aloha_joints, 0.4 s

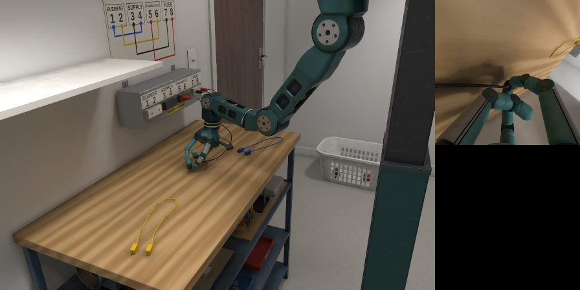R joints 17 29 72 5 -101 -90, 552 -29 24, 21 68 -70, 19 68 71, 20, tips 0 29 107, 11 7 149, -11 7 149. Torso joints 718. Base. Camera -57 1010 603, 40 -83 -39, -90 -43 -4
[0.305, 0.503, 1.261, 0.095, -1.755, -1.568, 0.14, 0.000, 0.029, 0.107, 0.011, 0.007, 0.149, -0.011, 0.007, 0.149, 0.718, 0.000, 0.000, 0.000]

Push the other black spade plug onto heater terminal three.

[0.218, 0.560, 1.302, -0.157, -1.846, -1.348, 0.04, 0.000, 0.029, 0.107, -0.004, -0.002, 0.138, 0.004, -0.002, 0.139, 0.718, 0.000, 0.000, 0.000]
